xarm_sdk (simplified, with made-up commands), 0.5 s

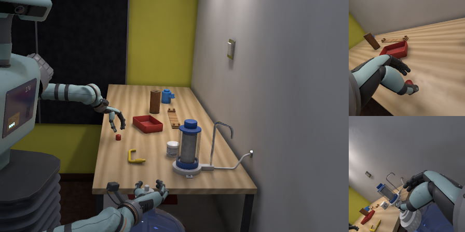R 493 -67 140, -19 98 2, 98 19 0, 36, tips 13 15 104, 18 63 106, 3 64 105. L 277 556 61, 35 -19 -92, -49 -87 0, 36, tips 12 -15 105, 18 -63 106, 4 -64 105. Base. Camera 592 -989 640, -5 95 -31, 99 7 7
right.set_servo_cartesian([492.8, -66.6, 139.9, -7.0, -88.8, -72.0])
right.set_gripper_position(377)
right.move_thumb(12.6, 15.1, 104.3)
right.move_index(17.6, 63.2, 105.6)
right.move_middle(3.5, 63.7, 105.1)
left.set_servo_cartesian([277.0, 555.8, 61.3, -179.9, -23.2, -29.1])
left.set_gripper_position(384)
left.move_thumb(12.5, -14.7, 104.8)
left.move_index(17.5, -63.5, 105.5)
left.move_middle(3.6, -64.1, 105.2)
base.move(0.0, 0.0, 0.0)

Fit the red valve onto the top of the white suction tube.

right.set_servo_cartesian([493.0, -66.6, 139.8, -7.1, -88.8, -72.0])
right.set_gripper_position(375)
right.move_thumb(12.8, 15.4, 104.3)
right.move_middle(3.5, 63.7, 105.0)
left.set_servo_cartesian([261.2, 577.6, 61.1, -180.1, -23.3, -24.3])
left.set_gripper_position(388)
left.move_thumb(12.6, -14.2, 104.8)
left.move_index(17.5, -63.6, 105.5)
left.move_middle(3.7, -63.5, 105.1)
base.move(0.0, 0.1, 0.0)
